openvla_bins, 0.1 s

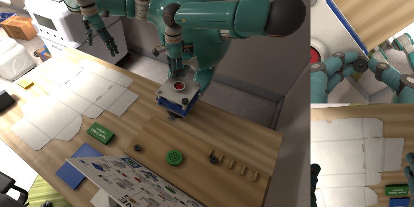R -232 -245 812, 7 64 76, 83 39 -40, 126, tips 0 -75 146, 12 74 147, -12 74 147. L 75 -133 780, 7 64 76, -31 -72 63, 15, tips 0 16 145, 12 -15 146, -12 -18 146. Base. Camera 1406, -7 -64 -77

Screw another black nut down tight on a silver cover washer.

128 128 128 128 128 128 255 128 128 128 128 128 128 128 128 128 128 128 128 131 156 160 0 128 127 127 128 129 128 128 129 128 128 128 128
